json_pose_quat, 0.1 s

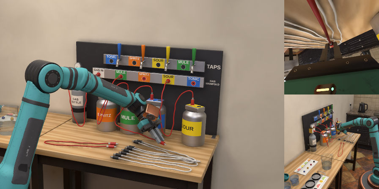R 490 -611 843, -46 -57 -68, 70 -71 11, 14. Camera -1212 -557 1493, 97 2 -24, 3 -100 3
{"arm": {"position": [0.490, -0.611, 0.843], "rotation": [0.198, 0.857, 0.328, -0.345], "gripper": 0.014}}

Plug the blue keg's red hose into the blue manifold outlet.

{"arm": {"position": [0.501, -0.623, 0.883], "rotation": [0.200, 0.850, 0.393, -0.289], "gripper": 0.000}}
